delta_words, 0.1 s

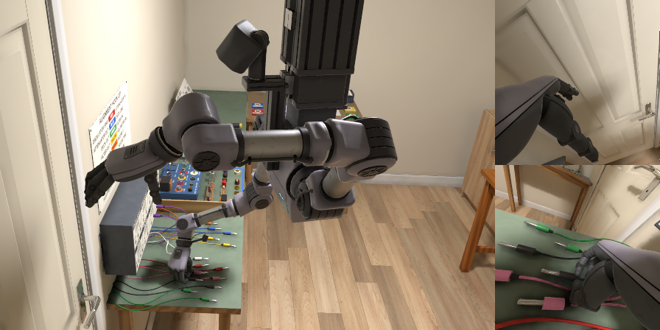R -186 1307 1485, 19 98 -2, -39 6 -92, 0, tips 16 36 108, 22 55 109, 5 43 74, -11 40 66, -27 37 60. L -209 483 780, -17 98 14, 98 16 8, 96, tips 15 12 123, 26 -105 124, 5 -106 125, -16 -106 122, -40 -102 103. Base. Camera 2103, 2 47 88, 100 -4 0

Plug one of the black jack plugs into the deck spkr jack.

R down 1 near 1 cw 1 open 1t500501500i500497500m500500499r500500499l499500500 L right 0
